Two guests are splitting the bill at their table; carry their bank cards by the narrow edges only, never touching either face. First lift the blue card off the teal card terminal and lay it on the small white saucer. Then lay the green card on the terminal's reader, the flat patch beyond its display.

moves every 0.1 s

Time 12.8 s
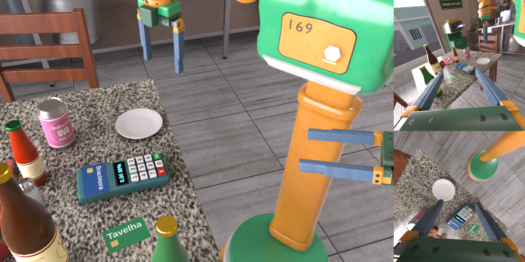C541 R482608427500600499580500440080e492550477 L542601353409519536539514591080e628608367

R501500500500500500485 L501500500
R499501499500502499500
R497502496500505498500
R495504492499510497500
R492506489499513497500
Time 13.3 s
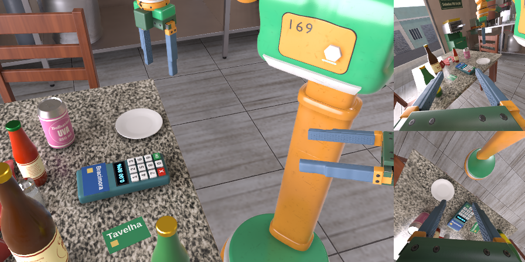C541 R480610424503600498574496432065e490552475 L542601353409519536539514591080e628608367

R490507487499516496500
R489507486499518495500
R489507486499518495500
R489507485499518495500
R488507485499518495500
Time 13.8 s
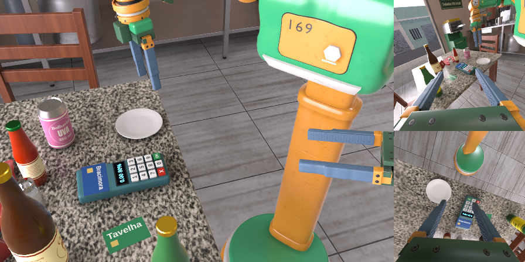C541 R474613417513599495549489413065e482558469 L542601353409519536539514591080e628608367

R488508484499519495500
R488508484499519496500
R489507484498519496500
R488507485498519496500
R488507485498518495500
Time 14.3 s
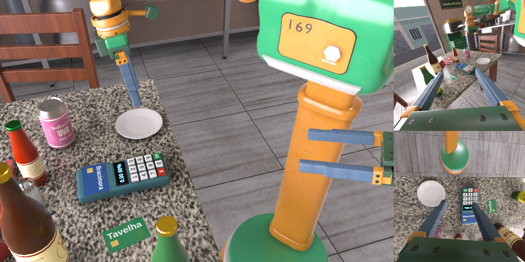C541 R467618409520597487515484403065e478566463 L542601353409519536539514591080e628608367

R488507484499518495500 L501500501
R488506484499518495500
R488506484499519496500
R487507485499519496500
R487507484498519496500
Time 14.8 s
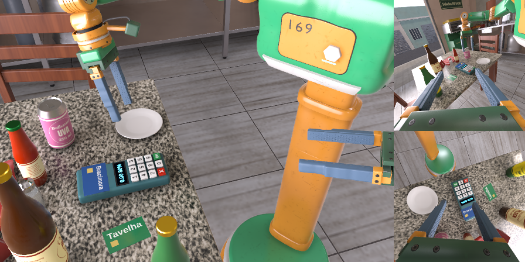C541 R461621401525594478481483403065e475573455 L542601353409519536539514591080e628608367

R488507484498518496500
R488508484498518495500
R488508485499519495500
R487509485499519496500
R488509485499519496500
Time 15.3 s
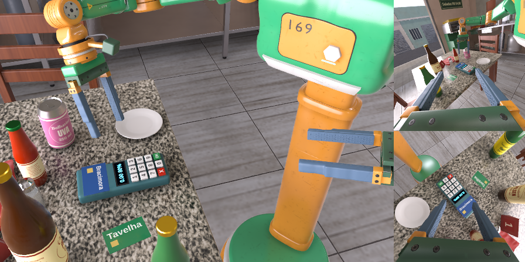C541 R454626392526591468449485415065e474577449 L542601353409519536539514591080e628608367

R489511486498518495500
R489512486498518495500
R489513487499519495500
R489513488499519496500
R491514489499518496500
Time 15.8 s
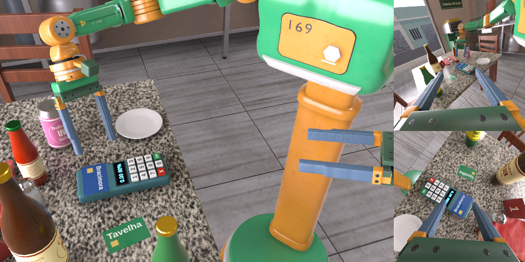C541 R448633385523588458423490437065e474581443 L542601353409519536539514591080e628608367

R492516491499518495500
R493518493499519495500
R495518494499519495500
R497518496499517496500
R499516498499514496500
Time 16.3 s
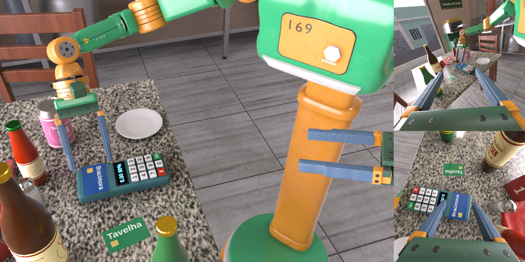C541 R445642382517585450406498465065e475585442 L542601353409519536539514591080e628608367

R500514499499510498500
R501513500499505499500
R501510500
hold
hold
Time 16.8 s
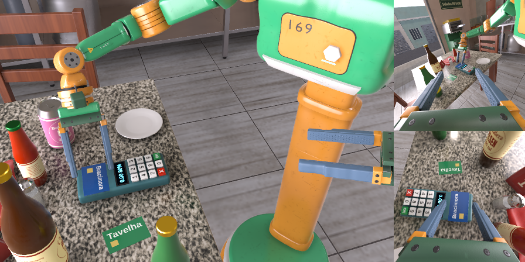C541 R444647381515584448404500471065e476588442 L542601353409519536539514591080e628608367

hold
R501500501
hold
R501501499
R501502498
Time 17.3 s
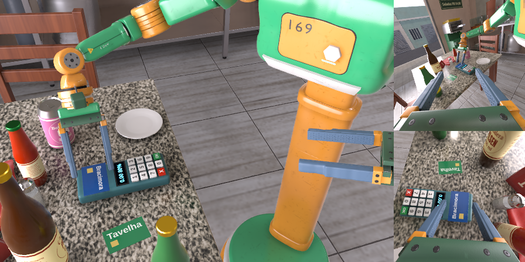C541 R444648381515584448404500471065e476588442 L542601353409519536539514591080e628608367

R501503497
R501503498500501500500
R501503499
R501504500
R501504500
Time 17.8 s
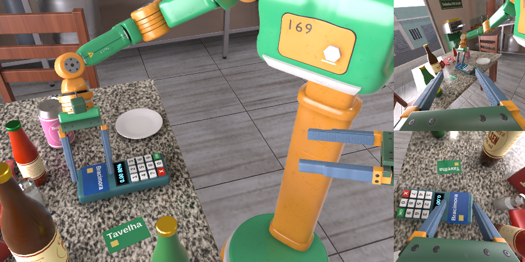C541 R444650380515584448404500472065e476589440 L542601353409519536539514591080e628608367

R501504500
R501504500
R501504500
R501504501
R502504501
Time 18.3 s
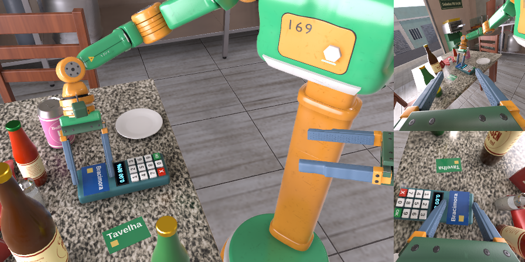C541 R444652380515584448404500472065e477590439 L542601353409519536539514591080e628608367

R502505500
R501500500
hold
hold
hold
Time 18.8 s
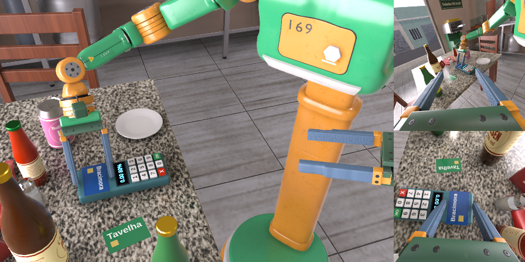C541 R444652380515584448404500472065e477590439 L542601352409519536539514591080e628608367

hold
hold
R501501501
R501502501
hold
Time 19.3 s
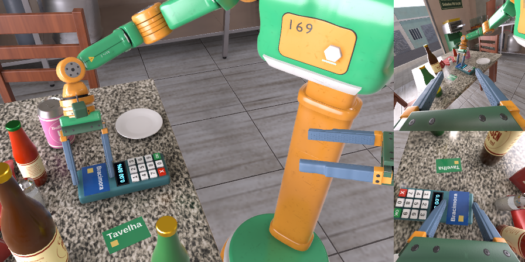C541 R444652380515584448404500472065e477590439 L542601353409519536539514591080e628608367

hold
hold
R501502501500500500484
hold
hold
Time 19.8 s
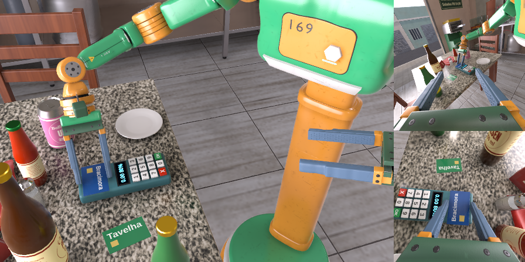C541 R445652380515584448404500472053e477590439 L542601353409519536539514591080e628608367

hold
hold
R501496500
R501490501
R503481507500504500500
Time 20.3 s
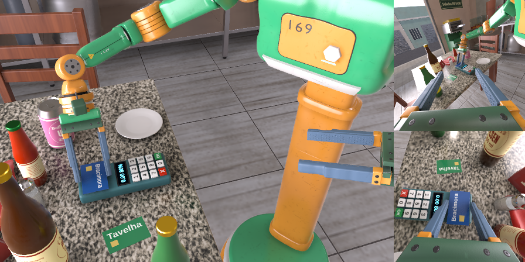C541 R444650380515584448404500473054e476589440 L542601352409519536539514591080e628608367

R506476516500509500500
R511478529500513500500
R515484539499517499500
R518491544499518499500
R520495544499518498500
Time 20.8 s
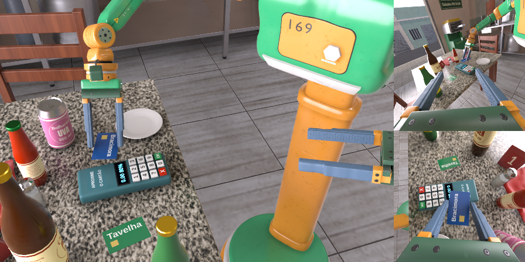C541 R450641398500584446400499499054e479571464 L542601353409519536539515591080e628608367

R518498545500518498500
R513499549501520500500
R513500550501521500500
R514502550501521500500
R514507549501520500500
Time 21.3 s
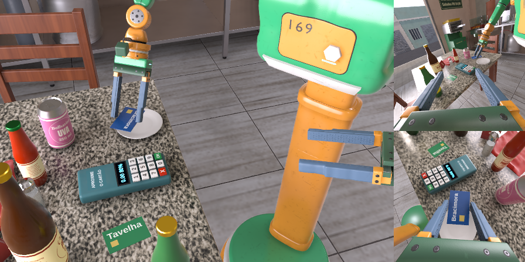C541 R458642421481584449406500534054e487550472 L542601353409519536539514591080e628608367

R514514545501519500500
R511522533501517499500
R507526521501514499500
R503525511501508500500
R501519504501504500500
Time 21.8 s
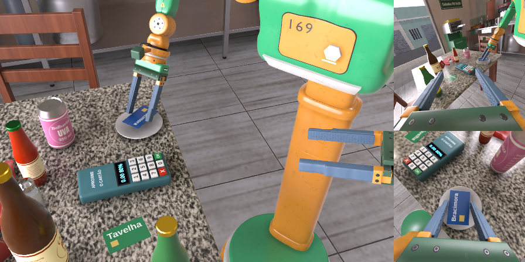C541 R461653433470584454416500555054e495558481 L542601353409519536539514591080e628608367

R500511501
R501504501501500500500
hold
hold
hold
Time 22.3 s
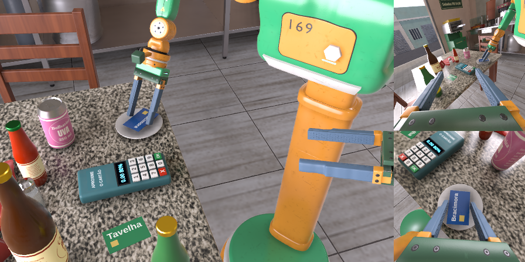C541 R461654434470584455417500555054e495560481 L542601353409519536539515591080e628608367

hold
R500500499
R499501499
R498502499
R498502498
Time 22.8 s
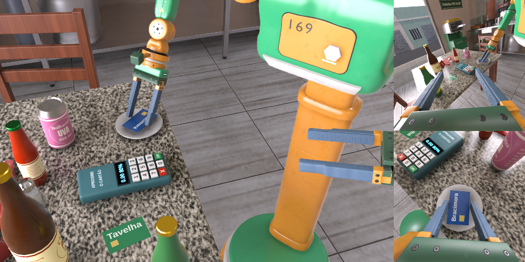C541 R460655433470584455417500555054e494560481 L542601353409519536539515591080e628608367

R498502498
R497502499
R498503499
R500504499
R501504500
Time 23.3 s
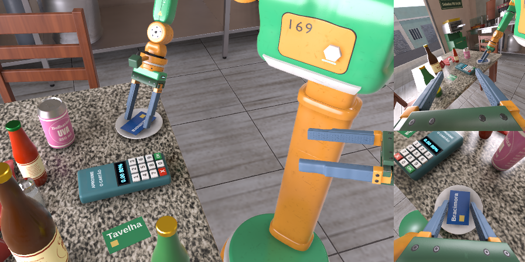C541 R459657433470584455417500555054e493562480 L542601353409519536539514591080e628608367

R500504500
R501505500
R501505500
R501505500
R501500500
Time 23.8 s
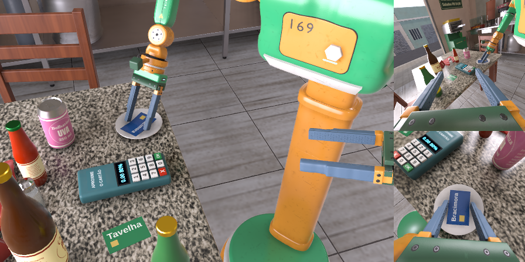C541 R459658433470584455417500555054e493564480 L543601353409519536539515591080e628608367

hold
hold
hold
hold
hold
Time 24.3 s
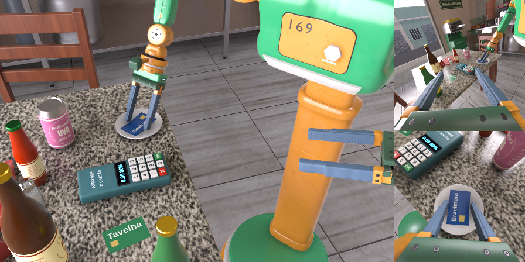C541 R459658433470584455417500555054e493563480 L542601353409519536539515591080e628608367

R501500500500500500510
R501499500500500500508
hold
hold
hold
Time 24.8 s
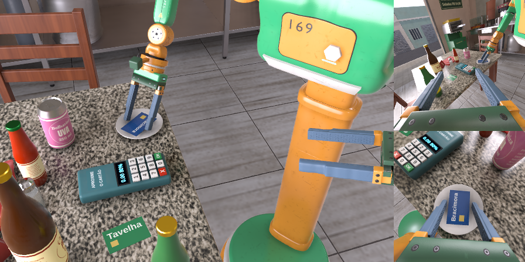C541 R459658433470584455417500555062e493563480 L542601353409519536539515591080e628608367

R500500500
hold
hold
R500492500500500500505
R500483499
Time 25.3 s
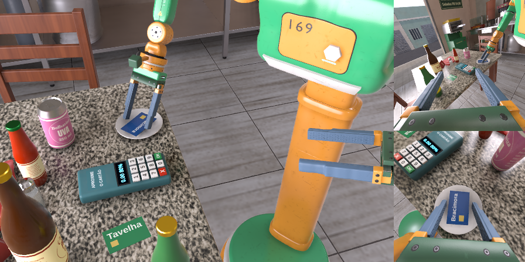C541 R459656433470584455417500555067e493562480 L542601353409519536539515591080e628608367

R500473495500502500500
R500467487500504501500
R501469471499506501500
R502476456499507501500
R503487448499508501500
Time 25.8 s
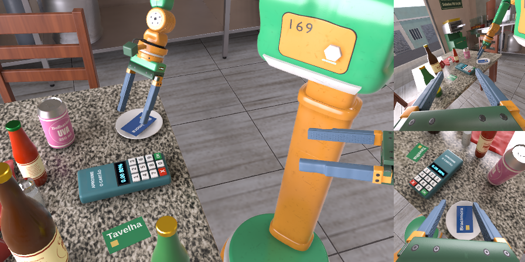C541 R460642419466584458422499563067e488549473 L542601353408519536538515591080e628608367

R504495446499509502500
R503498445498509502500
R503499446498508502500
R504499446498508501500
R504499446498508501500e494568465
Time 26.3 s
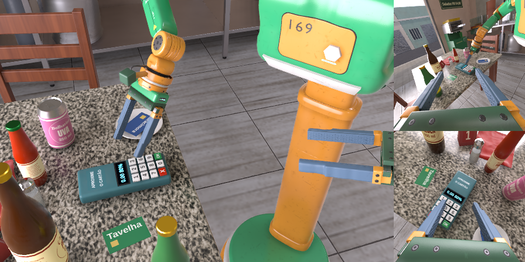C541 R461641392458583463433500574067e479573464 L542601353409519536539514591080e628608367

R504499445498509502500e497559452
R504498444498509502500e502549443
R504499445499508502500
R504501446499508502500
R504506448498508502500
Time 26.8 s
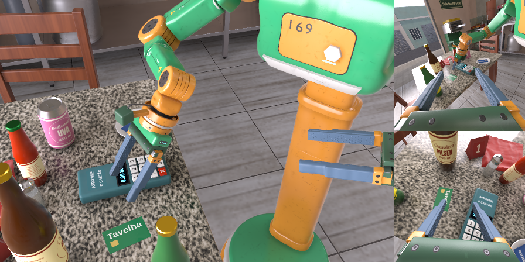C541 R462642364452582470446499584067e480596435 L542601352409519536538514591080e628608367

R504513452498508502500
R503522464498507501500
R503527479498505501500
R501525492
R501518498
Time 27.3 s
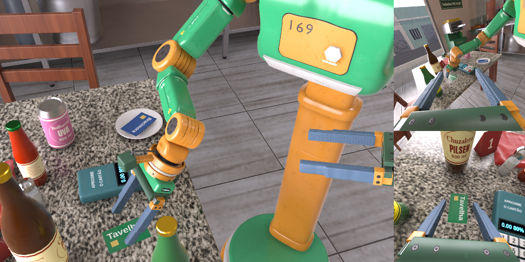C541 R463654351448581474454499589067e489601418 L542601352409519536539514591080e628608367

R500510501
R500503501499500500500
hold
hold
hold
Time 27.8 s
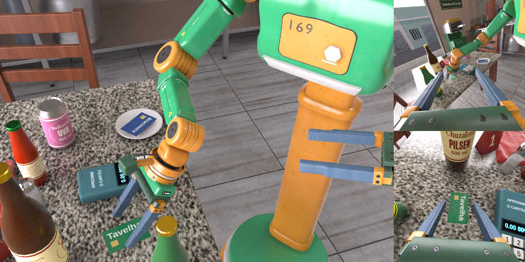C541 R463656351448581473454500589067e490602418 L542601352409519536539514591080e628608367

hold
hold
hold
hold
R501501501
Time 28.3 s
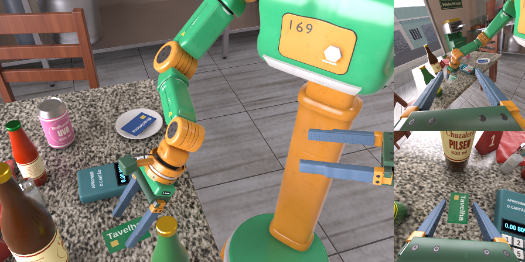C541 R463656351448581473454500589067e490602418 L542601352409519536539514591080e628608367

R500502501
R500503501
R500504500
R500504500499500500500
R499504500
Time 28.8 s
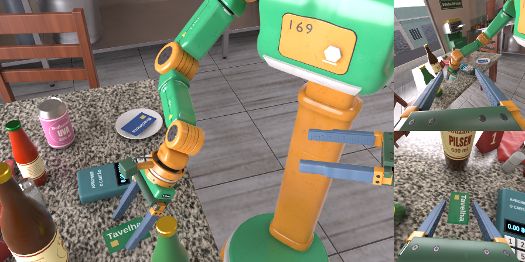C541 R463657351448581472454501589067e490602418 L542601352409519536539514591080e628608367

R499504501
R500504501
R501504501
R501505501
R500505501
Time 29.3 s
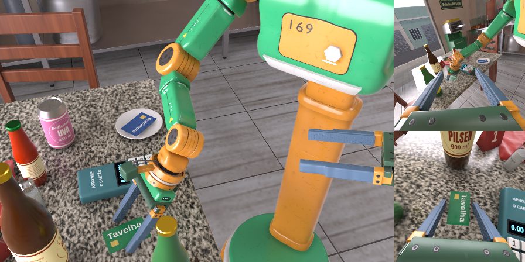C541 R463659350448580472454501589066e491603418 L542601353409519536539515591080e628608367

R500500501
hold
hold
hold
hold
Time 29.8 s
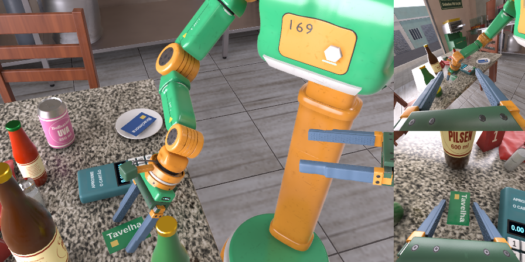C541 R463659350448581472454501589067e491603418 L542601352409519536539514591080e628608367

hold
R500501501
R500502501
R500503501
hold
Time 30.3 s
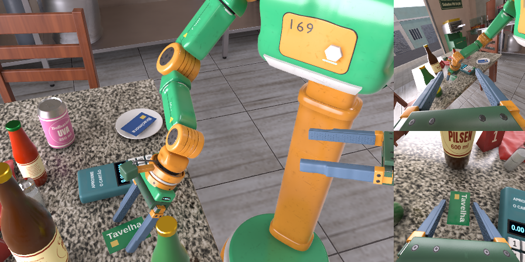C541 R463659350448580472454501589066e491603418 L543601353409519536539515591080e628608367

hold
R500503501500500499483
hold
hold
hold
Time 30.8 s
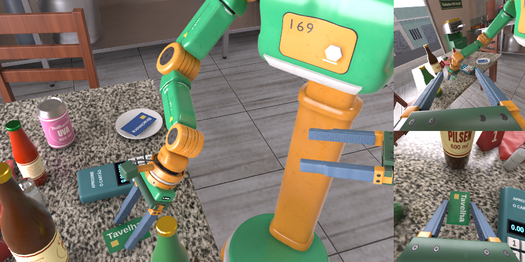C541 R463659350448580472454501589054e491603418 L542601353409519536539515591080e628608367

hold
R500503501500500499495
hold
hold
R500497502
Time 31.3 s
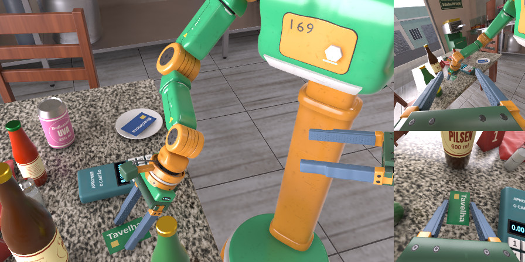C541 R463659350448581472454501589054e491603418 L542601352409519536539514591080e628608367

R500490502
R499480501500496500500
R499473503500492500500
R494468509500487500500
R488469517501484500500
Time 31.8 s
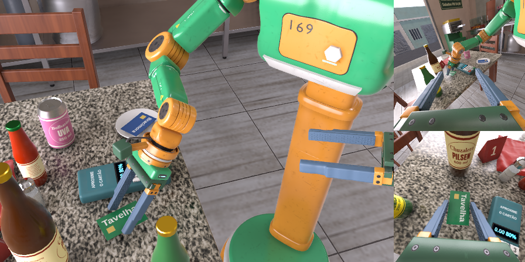C541 R462647353453581465442502581054e485599423 L542601352409519536539514591080e628608367

R483476526501483500500
R480485531501483500500
R478493534501482499500
R477499535501482499500
R478503536501482499500
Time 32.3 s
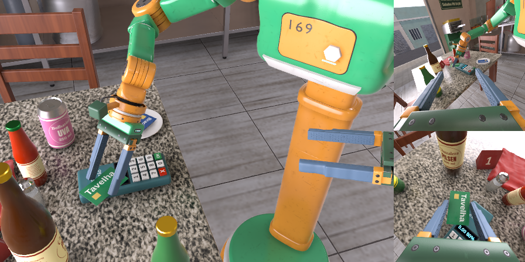C541 R450641369466581452419501559054e476587446 L542601353409519536539514591080e628608367

R479506535501483500500
R483510529500485500500
R487513522500487500500
R493514512500492500500
R498514505500496500500
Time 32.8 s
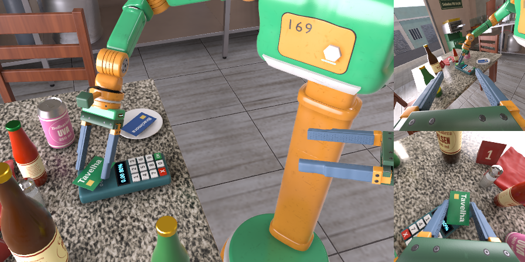C541 R443647380477581446409501540054e477580456 L542601353409519536539514591080e628608367

R501509501
hold
hold
hold
hold
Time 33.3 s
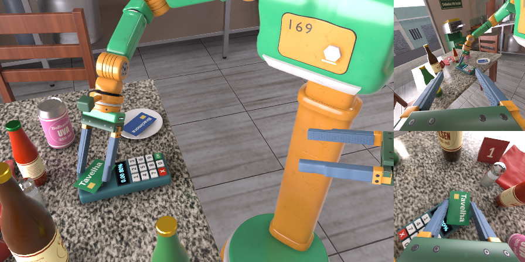C541 R443649380477581445408501540054e477581455 L542601353409519536539514591080e628608367

hold
R502500499
hold
hold
R501499500
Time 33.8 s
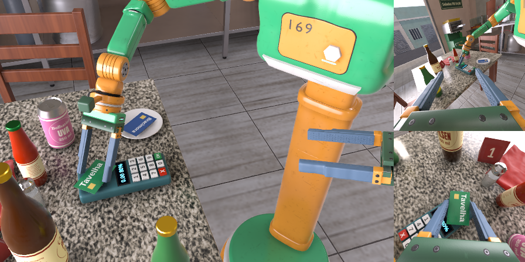C541 R443649380477581445408501540054e477581455 L542601353409519536539514591080e628608367

hold
hold
R501501500
R500502500
R499503500
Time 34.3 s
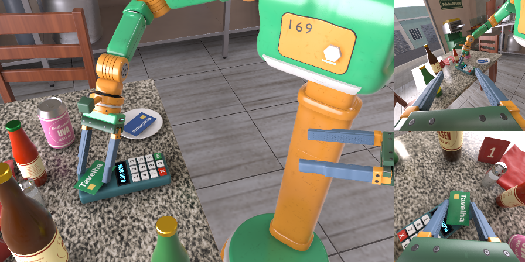C541 R443649379477581445408501540054e477581455 L542601353409519536539514591080e628608367

R499504500
R500504500
R501504500
R501504500
R501504500
